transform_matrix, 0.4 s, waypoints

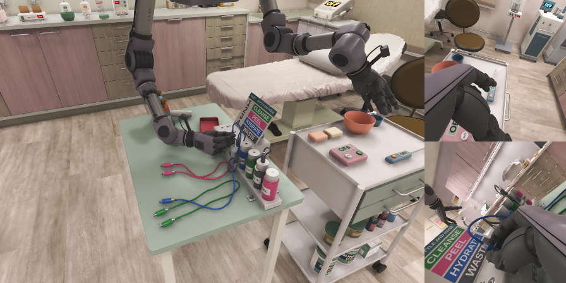R 329 -126 91, 25 97 -1, 97 -25 7, 7, tips 16 39 123, 22 62 126, 5 61 126, -12 43 55, -28 40 51. L 698 176 264, 70 -7 -71, 15 -96 25, 96, tips 15 12 123, 26 -105 124, 5 -106 125, -16 -106 122, -40 -102 103. Base. Camera 947 -662 623, -67 49 -57, 59 81 0
right matrix: -0.063 0.967 0.247 0.329 0.025 -0.246 0.969 -0.126 0.998 0.067 -0.008 0.091; gripper: 0.007; thumb: 0.016 0.039 0.123; index: 0.022 0.062 0.126; middle: 0.005 0.061 0.126; ring: -0.012 0.043 0.055; little: -0.028 0.040 0.051
left matrix: 0.694 0.153 0.704 0.698 0.283 -0.957 -0.070 0.176 0.662 0.248 -0.707 0.264; gripper: 0.096; thumb: 0.015 0.012 0.123; index: 0.026 -0.105 0.124; middle: 0.005 -0.106 0.125; ring: -0.016 -0.106 0.122; little: -0.040 -0.102 0.103
base: 0.000 0.000 0.000

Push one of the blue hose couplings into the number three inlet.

right matrix: -0.039 0.970 0.240 0.328 0.034 -0.239 0.970 -0.126 0.999 0.046 -0.023 0.092; gripper: 0.000; thumb: 0.020 0.072 0.105; index: 0.019 0.038 0.117; middle: 0.005 0.039 0.115; ring: -0.012 0.042 0.056; little: -0.027 0.040 0.051
left matrix: 0.695 0.154 0.702 0.695 0.282 -0.957 -0.070 0.177 0.661 0.247 -0.709 0.262
